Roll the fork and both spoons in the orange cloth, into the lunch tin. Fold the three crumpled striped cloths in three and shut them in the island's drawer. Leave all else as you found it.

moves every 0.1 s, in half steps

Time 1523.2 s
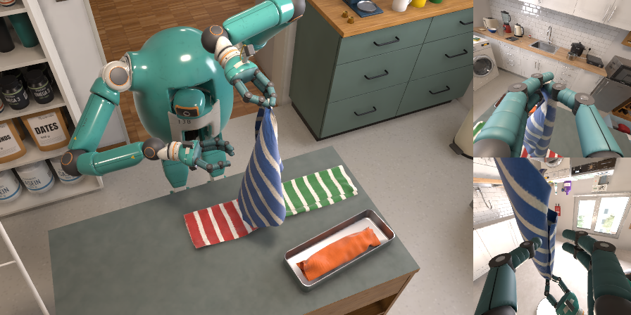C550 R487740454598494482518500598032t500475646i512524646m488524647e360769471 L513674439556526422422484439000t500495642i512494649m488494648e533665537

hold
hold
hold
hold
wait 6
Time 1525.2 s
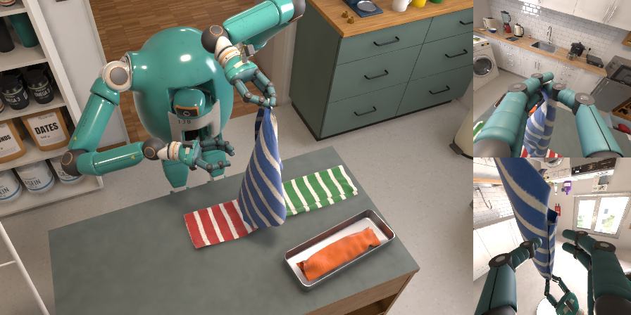C550 R487740454598494482518500598032t500475646i512524646m488524647e360769471 L513674439556526422422484439000t500495642i512494649m488494648e533665537

hold
hold
hold
hold
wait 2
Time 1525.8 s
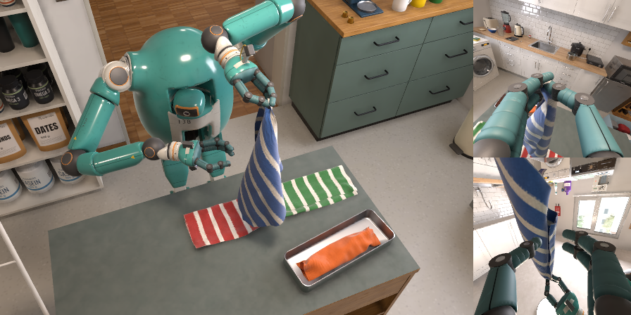C550 R487740454598494482518500598032t500475646i512524646m488524647e360769471 L513674439556526422422484439000t500495642i512494649m488494648e533665537

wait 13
R502500502i500501500m500501500
R512502508500508502500t500491500i500509500m500509500
R519504513500518502500t500486500i500514500m500514500
R523506514500524502500
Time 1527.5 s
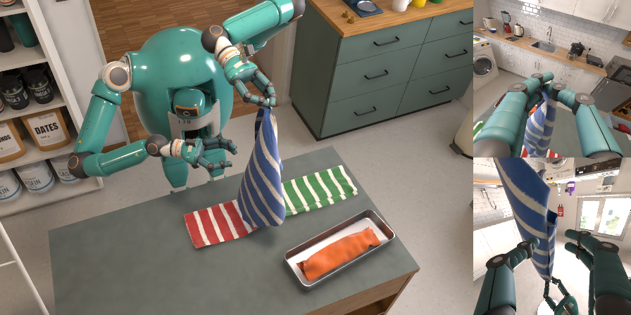C550 R490741455597495476524500597045t500468646i512531647m488530647e365776474 L513674439556526422422484439000t500495642i512494649m488494648e533665537

R525504513500526500500e580578535
R525504513500526500500e583566537
R525506512500526502500e578552536
R525502513500524502500e578540534
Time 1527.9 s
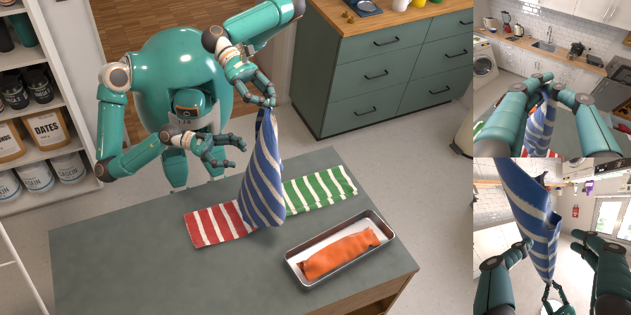C550 R495741457590496458542500591059t500461646i512538646m488537647e382790481 L513674439556526422422484439000t500495642i512494649m488494648e534665537

R525506512500524502500
R524506510500524502500
R526504509502524502500
R526504509502524502500
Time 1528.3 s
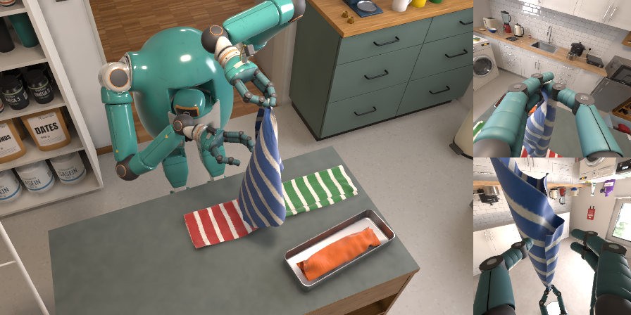C550 R500742459581497442558500582059t500461646i512538646m488538647e398796489 L513674439556526422422484439000t500495642i512494649m488494648e534665537

R526504509500524502500
R528504507500524502500
R527504505502524502500
R527504505502524502500
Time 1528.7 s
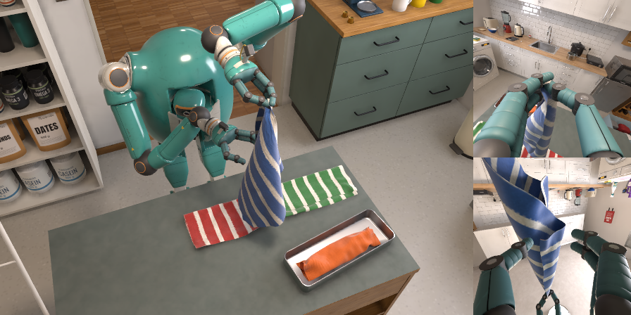C550 R506743460570499428572500570059t500461646i512538646m488538647e412797496 L513674439556526422422484439000t500495642i512494649m488494648e534665537

R527504503500524502500
R529504501500524502500
R527504501502524502500
R516502501
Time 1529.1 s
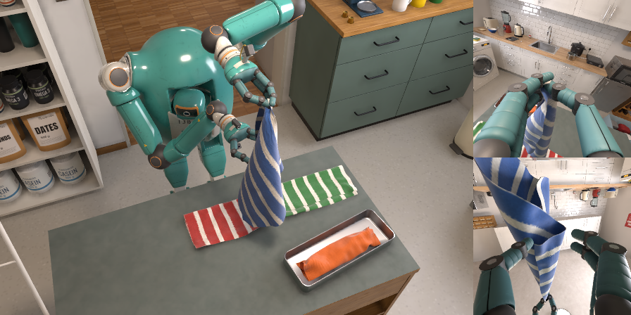C550 R511744461555500417583500555059t500461646i512538646m488538647e424796502 L513674439556526422422484439000t500495642i512494649m488494648e534665537

R504500501500504500500
hold
hold
hold
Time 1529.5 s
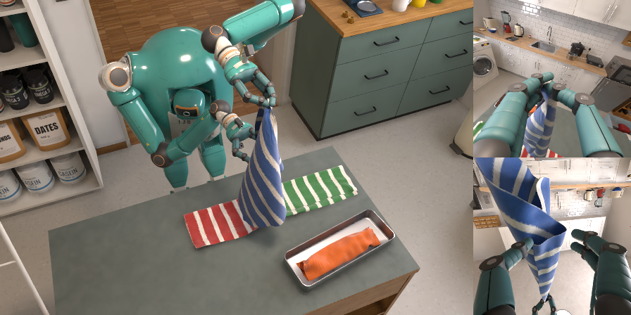C550 R512744461554500416584500554059t500461646i512538646m488538647e425795503 L513674439556526422422484439000t500495642i512494649m488494648e534665537

hold
hold
hold
hold
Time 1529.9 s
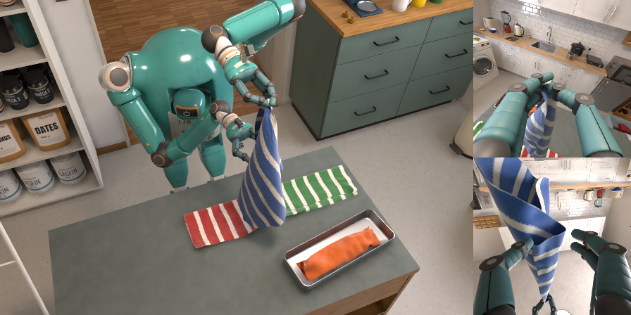C550 R512744461554500416584500554059t500461646i512538646m488538647e425795503 L513674439556526422422484439000t500496642i512494649m488494648e534665537

hold
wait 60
R508502488
R516502479
R518500476
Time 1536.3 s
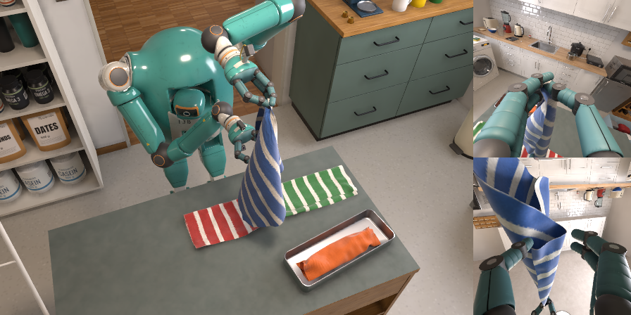C550 R514744458554500416584500554059t500461646i512538646m488538647e426794502 L513674439556526422422484439000t500496642i512494649m488494648e534665537

R514500479
R513500483
R513502485
R509502486
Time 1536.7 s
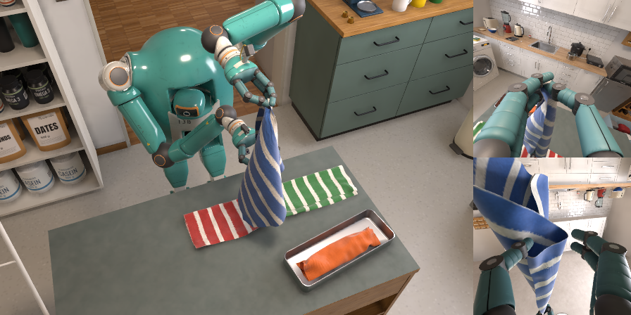C550 R517745454554500416584500554059t500461646i512538646m488538647e427793500 L513674439556526422422484439000t500496642i512494649m488494648e534665537

R508500488
R507500493
R503498495
R502492498
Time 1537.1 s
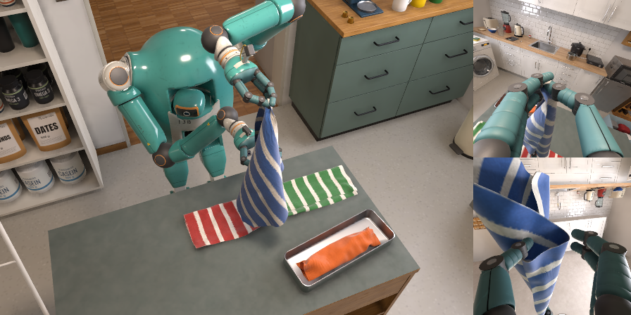C550 R518744452554500416584500554059t500461646i512538646m488538647e428792500 L513674439556526422422484439000t500496642i512494649m488494648e534665537

R500486498500498500500
R500482498
R500480498500496500500
R500478500
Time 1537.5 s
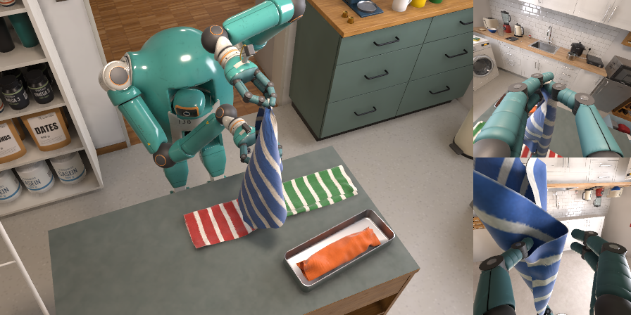C550 R518740452556500417583500556059t500461646i512538646m488538647e429790498 L513674439556526422422484439000t500496642i512494649m488494648e534665537

R498478500500496500500
R496480501500496500500
R496482501500496500500
hold
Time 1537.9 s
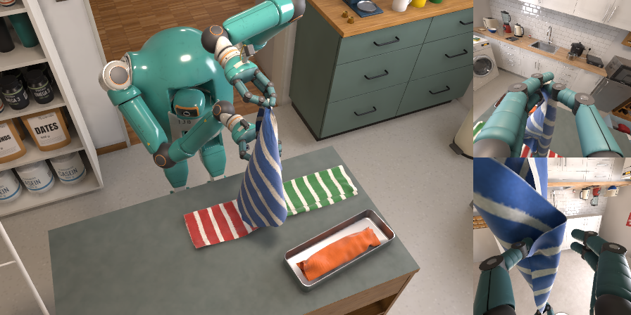C550 R517736452558500419581500558059t500461646i512538646m488538647e429789496 L513674439556526421422484439000t500496642i512494649m488494648e534665537

hold
R500500500
hold
hold
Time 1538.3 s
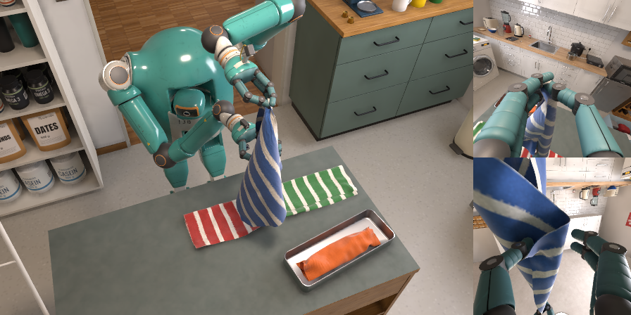C550 R517736452558500419581500558059t500461646i512538646m488538647e430788496 L513674439556526422422484439000t500496642i512494649m488494648e534665537

hold
hold
hold
hold
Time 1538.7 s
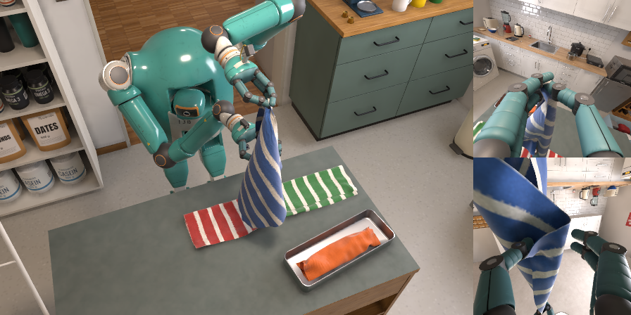C550 R517736452558500419581500558059t500461646i512538646m488538647e430788496 L513674439556526422422484439000t500496642i512494649m488494648e534665537

hold
hold
hold
hold
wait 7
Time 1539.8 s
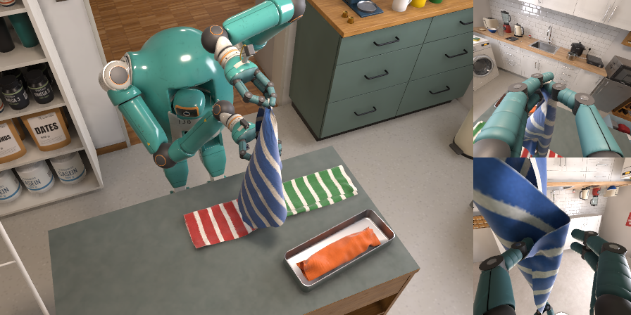C550 R517736452558500419581500558059t500461646i512538646m488538647e430788496 L513674439556526422422484439000t500495642i512494649m488494648e534665537

R496502499500492500500t500504500i500497500m500497500
R492504500500486500500t500511500i500489500m500489500
R489502498500484500500t500507499i500495500m500495500
R489502498500482500500t500502500
